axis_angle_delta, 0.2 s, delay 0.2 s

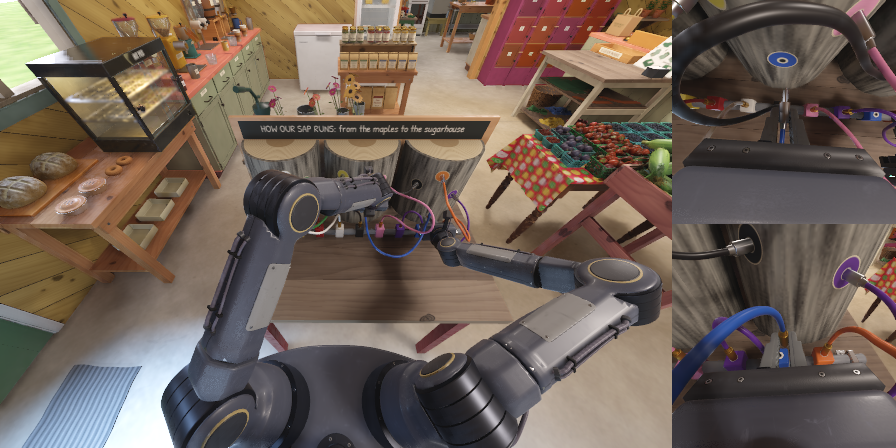R 621 -359 116, 92 -6 -40, -3 -100 8, 12. L 610 -108 186, 50 0 -86, -1 -100 -1, 14. Base. Head 0 50. Camera 50 -3 772, 64 0 -77, 0 -100 0

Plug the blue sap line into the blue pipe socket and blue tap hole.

right position: 0.6 0.4 -0.7; rotation: 0.58 0.81 0.11 7.9; gripper: 0.0
left position: 1.5 0.3 -0.9; rotation: -0.63 -0.75 0.19 0.1; gripper: 0.0
